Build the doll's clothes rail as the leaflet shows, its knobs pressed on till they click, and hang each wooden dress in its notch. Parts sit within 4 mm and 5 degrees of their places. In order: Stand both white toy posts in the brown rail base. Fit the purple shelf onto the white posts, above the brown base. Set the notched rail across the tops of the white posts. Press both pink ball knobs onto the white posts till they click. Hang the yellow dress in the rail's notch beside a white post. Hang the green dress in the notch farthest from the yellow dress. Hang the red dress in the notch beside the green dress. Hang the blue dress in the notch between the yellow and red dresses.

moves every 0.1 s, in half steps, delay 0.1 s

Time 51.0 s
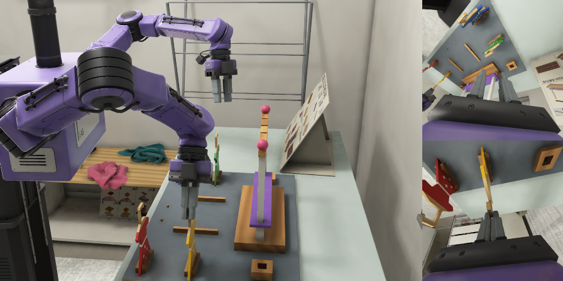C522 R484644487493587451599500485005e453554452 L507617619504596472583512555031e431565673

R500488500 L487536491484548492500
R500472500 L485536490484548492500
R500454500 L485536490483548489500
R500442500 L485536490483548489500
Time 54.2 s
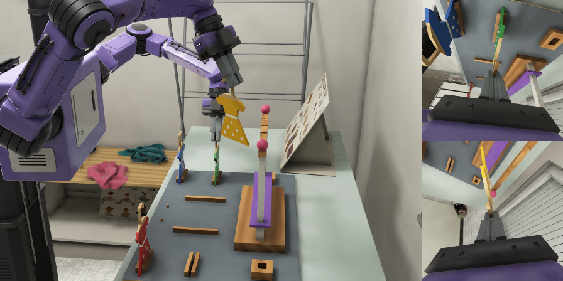C522 R517573527545584471572485568005e441531476 L501645606492587451599500485005e436576674

R603450611485452480500 L500472500
R608462615483452479500 L500454500e491496503
R611478614481454478500 L500442500e487496505
R610496611481456478500 L500442500
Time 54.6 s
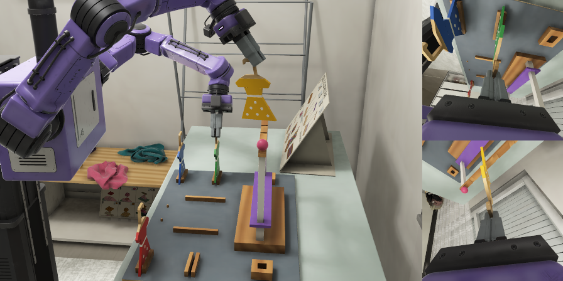C522 R532566544560577477551486585005e447535492 L501639606493587451599500485005e434575675

R607516606479458478500 L500450500
R599538596479460478500 L501466498
R588560584479462478500
R570580567479464478500
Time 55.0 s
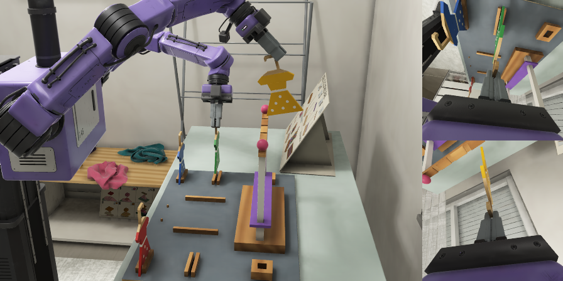C522 R546568558570569482533490594005e452543504 L501633606493587450599500485005e433575675

R556598550479468478500
R536614532482476483500
R522628517488484489500
R507638507494490498500
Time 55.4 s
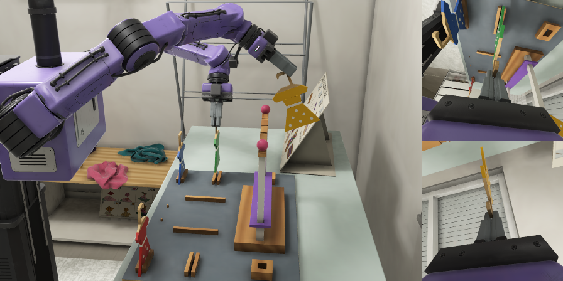C522 R555584566580559487517499599005e457552509 L501632606492587450599500485005e433574675

R498638503499496509500
R486622503504498522500
R476604503505500535500
R464582502507500546500
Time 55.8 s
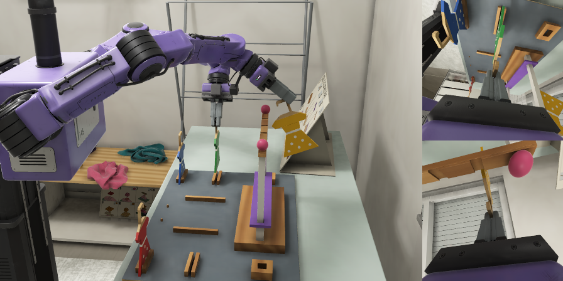C522 R554601567577563489515500599005e460556508 L501632606492587450599500485005e433574675

R457562502507500551500
R451544505508500549500
R449530507507500546500
R459520506506500533500
